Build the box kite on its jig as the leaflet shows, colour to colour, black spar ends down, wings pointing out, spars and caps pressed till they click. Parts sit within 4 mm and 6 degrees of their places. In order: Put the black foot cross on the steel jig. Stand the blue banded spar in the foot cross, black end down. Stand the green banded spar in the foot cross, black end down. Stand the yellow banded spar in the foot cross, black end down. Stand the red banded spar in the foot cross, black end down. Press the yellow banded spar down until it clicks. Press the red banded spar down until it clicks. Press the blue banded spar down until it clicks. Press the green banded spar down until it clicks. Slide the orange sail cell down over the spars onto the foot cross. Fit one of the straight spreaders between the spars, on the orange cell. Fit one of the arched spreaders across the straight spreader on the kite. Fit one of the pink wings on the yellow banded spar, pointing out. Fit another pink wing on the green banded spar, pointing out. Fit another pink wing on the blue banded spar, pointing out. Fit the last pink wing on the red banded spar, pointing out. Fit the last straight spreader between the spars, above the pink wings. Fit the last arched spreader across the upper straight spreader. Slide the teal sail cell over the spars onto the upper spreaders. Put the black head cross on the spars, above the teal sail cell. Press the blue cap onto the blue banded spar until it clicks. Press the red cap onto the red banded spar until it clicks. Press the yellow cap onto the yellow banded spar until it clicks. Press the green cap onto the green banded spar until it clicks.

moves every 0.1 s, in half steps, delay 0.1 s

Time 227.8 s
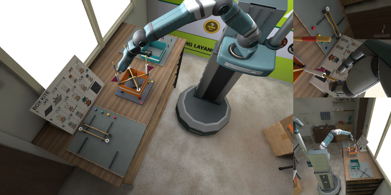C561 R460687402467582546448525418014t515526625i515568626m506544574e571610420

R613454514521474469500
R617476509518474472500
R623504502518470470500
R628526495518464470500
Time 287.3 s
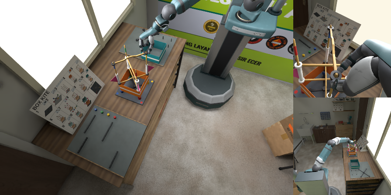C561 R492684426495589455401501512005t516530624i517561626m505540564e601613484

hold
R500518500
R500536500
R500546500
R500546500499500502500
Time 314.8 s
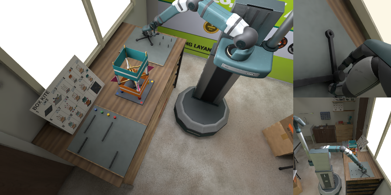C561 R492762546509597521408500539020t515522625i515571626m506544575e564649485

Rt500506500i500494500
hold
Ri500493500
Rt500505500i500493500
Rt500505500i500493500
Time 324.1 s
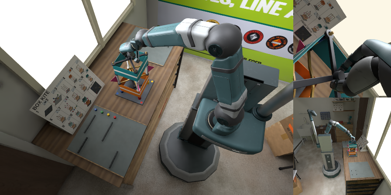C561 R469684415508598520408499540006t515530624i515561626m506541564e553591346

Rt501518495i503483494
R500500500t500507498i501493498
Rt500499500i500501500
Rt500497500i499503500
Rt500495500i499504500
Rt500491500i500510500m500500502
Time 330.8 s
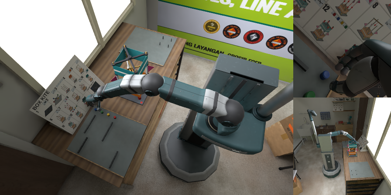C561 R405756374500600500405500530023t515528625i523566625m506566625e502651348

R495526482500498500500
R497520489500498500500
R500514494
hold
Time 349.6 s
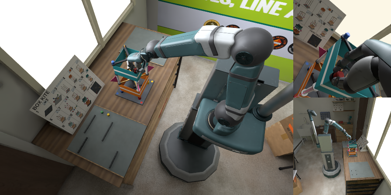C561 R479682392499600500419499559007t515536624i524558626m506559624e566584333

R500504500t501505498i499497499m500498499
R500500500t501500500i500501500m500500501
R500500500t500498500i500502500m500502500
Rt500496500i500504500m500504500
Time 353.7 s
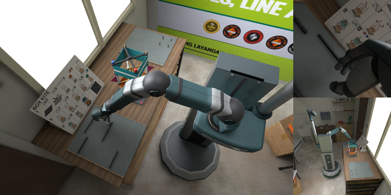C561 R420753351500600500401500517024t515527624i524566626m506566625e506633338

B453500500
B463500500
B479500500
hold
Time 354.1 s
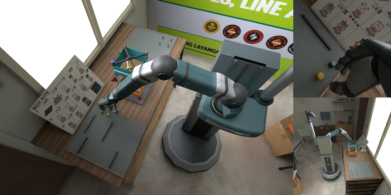C561 R427752367500600500401500517024t515527624i524566626m506566625e513633355

hold
hold
hold
hold
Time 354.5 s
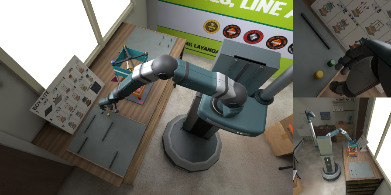C561 R427752367500600500401500517024t515527624i524566626m506566625e514633357

hold
hold
hold
R498514485500498500500
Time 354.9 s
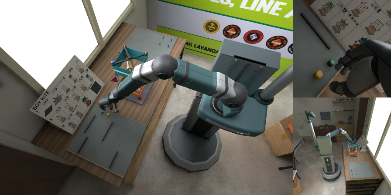C561 R427752368500600500401500517024t515527624i524566626m506566625e514633357

R496528472500496500500
R497534470500494500500
R498530474
R500526481500496500500
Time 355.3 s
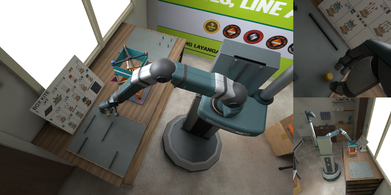C561 R427758363500600500401500514024t515527624i524566626m506566625e512636355

R499522489
R499514496
hold
hold
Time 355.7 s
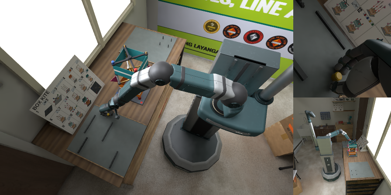C561 R427761361500600500401500512024t515527624i524566626m506566625e510640354

hold
R501500498t500504500i500494500m500495500
hold
Rt500504500i499494500m500494500
Rt500504501i499494500m500494500
Ri500494500m500494500
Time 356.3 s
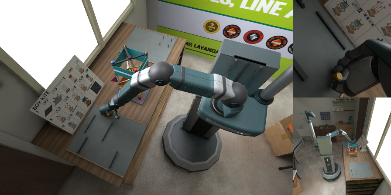C561 R427762360500600500401500512017t515530624i524561626m506562626e510640354

Rt500504500i500494500m500494500
Rt500504499i500498499m500498499
Rt501511497i499496498m500497498
Rt502516494i498494497m499494496
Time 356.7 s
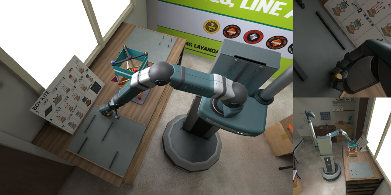C561 R427761360500600500401500512010t515531625i524556626m507557626e510640354

Rt502517494i498493497m499493496
Rt501517494i498491497m499491496
Rt501516495
hold
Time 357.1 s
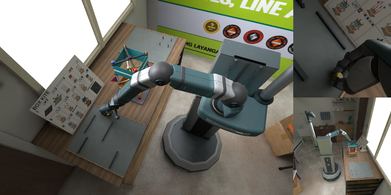C561 R427762360500600500401500512008t516534624i524556625m506557625e510640354

hold
Rt502516495
hold
Rm500492497
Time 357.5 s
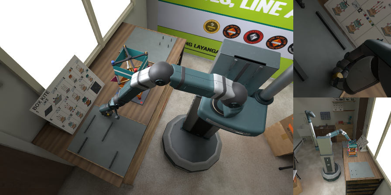C561 R427762360500600500401500512007t515534624i524556626m506557625e510640354

Rt501516495
Rt500516495
hold
hold
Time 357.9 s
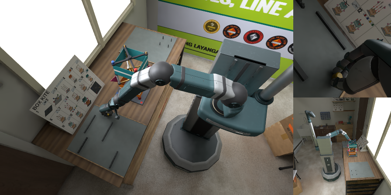C561 R427762360500600500401500512007t516534624i524556626m506557626e510640354

hold
hold
R500474500
R504446501
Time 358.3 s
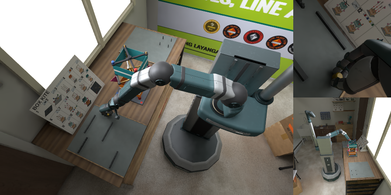C561 R427762360500600500401500512007t515534624i524555625m506557626e510640354

R517420512500504500500
R530406524499506497500
R539392535499508497500
R548386542499510497500
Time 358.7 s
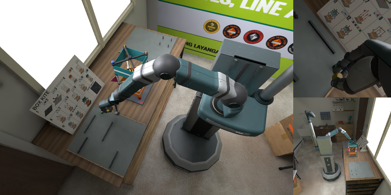C561 R430747363500600500401500515007t515534624i524555625m506557626e516627354

R553384546499512497500
R554384548499512497500
R554384548499512497500
R556384549497514497500
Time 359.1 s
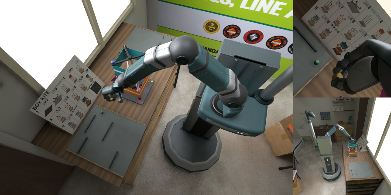C561 R440723372500600499402500522007t515534624i524555625m506557626e531608356

R558384549497514495500
R558386549499514496500
R559388552499514497500
R561394554499514497500
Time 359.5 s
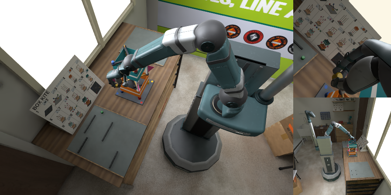C561 R452699381501600497405502532007t515534624i524555625m506557626e549594356

R559412558499516497500
R560434563499518497500
R569458576499520497500
R578476591501522498500
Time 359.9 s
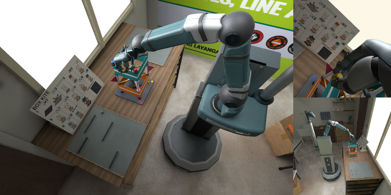C561 R464680392501600496409503542007t515534624i524555625m506557626e564587355

R586484600503524499500
R589488603504526501500
R584488595506522502500
R573490581506518500500
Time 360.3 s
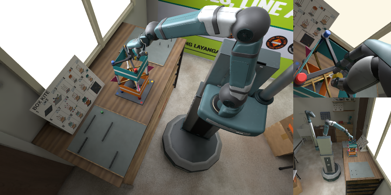C561 R481676411500600497418502557007t515534624i524555625m506557626e573585355

R553496558504512499500
R534502538503508499500
R517504520
hold
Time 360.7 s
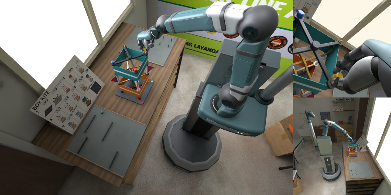C561 R491675422500600500424500565007t515534624i524555625m506557626e577584355

hold
hold
hold
hold
R500508500501502503500
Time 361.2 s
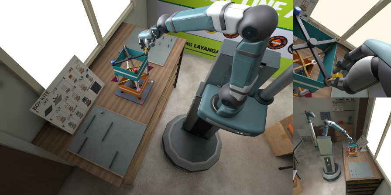C561 R492675424500600500424500565007t515534624i524555625m506557626e577584356

R499516502
R499516502
R500514500
R500512500
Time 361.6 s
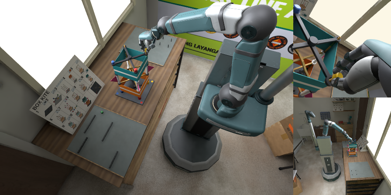C561 R492678424499600500425499566007t515534624i524555625m506557626e576585356

R501510498
R500506500
hold
R500500500
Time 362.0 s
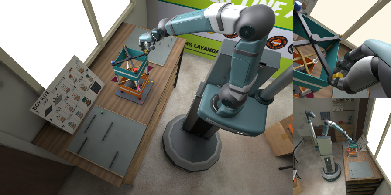C561 R492680424499600500425499566007t515534624i524555625m506557626e575585357

hold
Rt502516495
R500504500
R500508500
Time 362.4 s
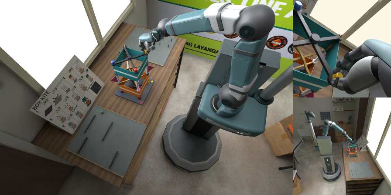C561 R492680424499600500425499566007t515534624i524555625m506557626e575585357

R500512500
R500512500
R500514500
R500518500
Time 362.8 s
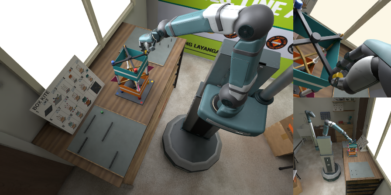C561 R492681424499600501425499566007t515534624i524555625m506557626e575585357

R501518498
hold
Rt502516495
hold
Rt502514496i498494498m500494498
R500508500t501506498i499497499m500497499
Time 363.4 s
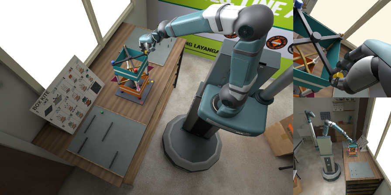C561 R492682424498600501425498566006t515534624i524555625m506556625e574585358

R500500500t500499500i500501500m500501500
R500498500t500497500i500503500m500503500
Rt500496500i500505500m500505500
Rt500492500i501511500m500510500
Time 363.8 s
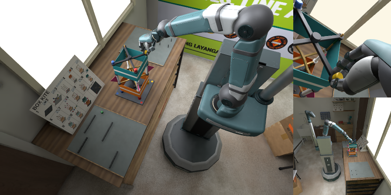C561 R492682424499600501425499566011t515531625i524557625m506558625e575585357

Rt500494500i500511500m500509500
Rt500498500i500506500m500505500
hold
R501488498
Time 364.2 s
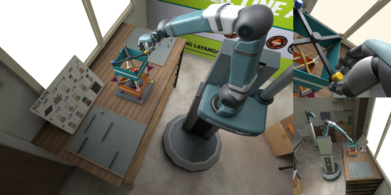C561 R492682424499600500425499566027t515526625i524567625m506567625e575585357

R499468497
R485462489497500501500
R466470475493500502500
R441482452487502502500
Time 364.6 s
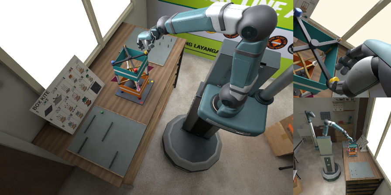C561 R490676422498600499425499566025t515527625i524566625m506567625e576584356

R421488431480502502500
R408496417480500502500
R405506410483496501500
R405520410487490500500
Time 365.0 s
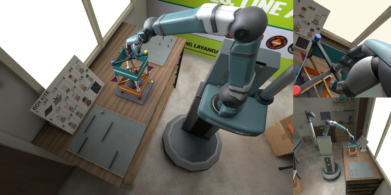C561 R477674410497599488425506566025t515527625i524566625m506567625e571586356

R408534413494482500500
R412556420500478500500
R417576430502478501500
R423594438504478501500
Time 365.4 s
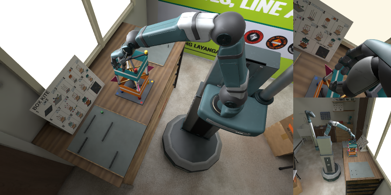C561 R458681393500599483418510557025t515527625i524566625m506567625e558590357

R427602446506478502500
R429608453506478502500
R430612457508478502500
R432614464507480504500
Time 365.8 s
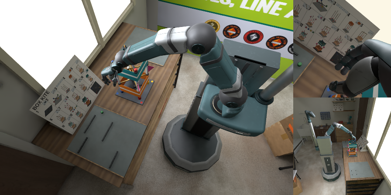C561 R443701382503599487410509544025t515527625i524566625m506567625e541600359

R432616468509480505500
R435616473509480505500
R437618474509480505500
R441616480509482505500
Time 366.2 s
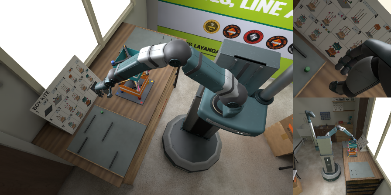C561 R427728375503600494404505529025t515527625i524566625m506567625e524617359

R448612484508484507500
R461594490506488506500
R475570494505492504500
R487542496503496503500
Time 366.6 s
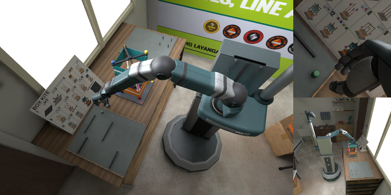C561 R417749373501600499402501519025t515527625i524566625m506567625e512637359

hold
R500504500
hold
hold
R499508491500498500500
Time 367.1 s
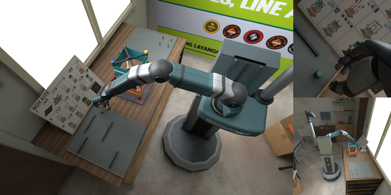C561 R416752372500600500402500518025t515527625i524566625m506567625e510642359

R496520478499496502500
R497530470499496502500
R498532472500496500500
R498530480500496500500
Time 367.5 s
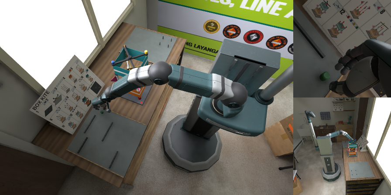C561 R415756369500600500401500516025t515527625i524566625m506567625e509645357

R498524487
R500516492
R501506496
hold
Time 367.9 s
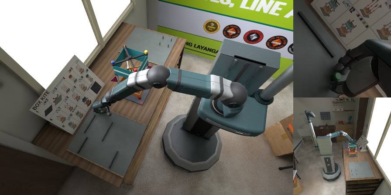C561 R415761366500600500401500515025t515527625i524566625m506567625e508648356

hold
R500500500t500502500i500499500m500499500
Rt500506500i500495500m500495500
hold
Rt500505500i500495500m500495500
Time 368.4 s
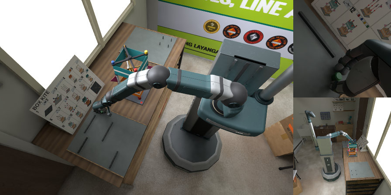C561 R415761366500600500401500515022t515529625i524565625m506566625e508649356

Rt500505500i500495500m500495500
R500500500t500505500i500495500m500495500
Rt500501500i500494500m500495500
Rt500504498i499498499m500498499
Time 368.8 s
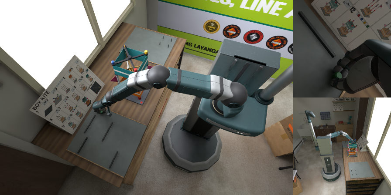C561 R415761366500600500401500515012t515533625i524560626m506560626e508649356

Rt501511496i499496498m500496497
Rt502518494i498495497m500495497
Ri499493497m499494497
hold
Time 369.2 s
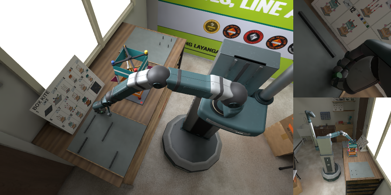C561 R415761366500600500401500515009t516535624i524559625m507559625e508649356

Rt501515495m499493497
hold
hold
Rt502514495
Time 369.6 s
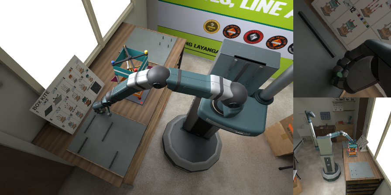C561 R415761366500600500401500515008t515536624i525559625m506559625e508649356

hold
hold
hold
Rt501514495
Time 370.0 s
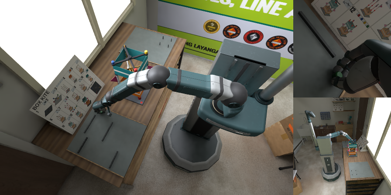C561 R415761366500600500401500515008t516536624i525559625m506559625e508649356

hold
hold
hold
hold
R500476500
